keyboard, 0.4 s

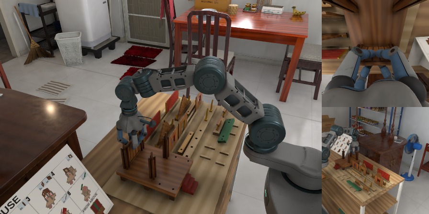R -128 721 784, 0 100 0, -95 0 -31, 7, tips 0 -13 157, 14 0 156, 0 13 157, -13 0 157. Base. Camera 870, -1 57 82, 100 2 0

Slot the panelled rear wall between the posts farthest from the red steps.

> z21 thumb 0 -26 7 index 34 0 12 middle 1 36 14 ring -35 0 14
